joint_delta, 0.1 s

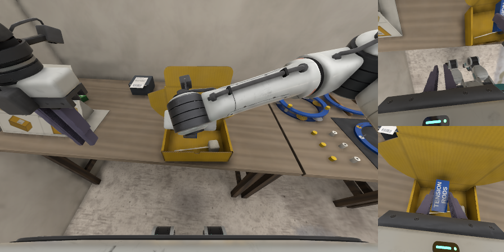R joints 101 13 -100 117 60 -91 110, 463 -9 897, 61 -4 -79, -5 -100 1, 44. L joints 137 62 -112 126 119 -94 60, 328 254 996, 0 0 -100, 0 -100 0, 17. Torso joints 285. Base. Head 0 49. Camera 148 0 1251, 66 0 -75, 0 -100 0

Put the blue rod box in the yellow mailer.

R491460510454497511478496 L500500500501501501501500 B500500500
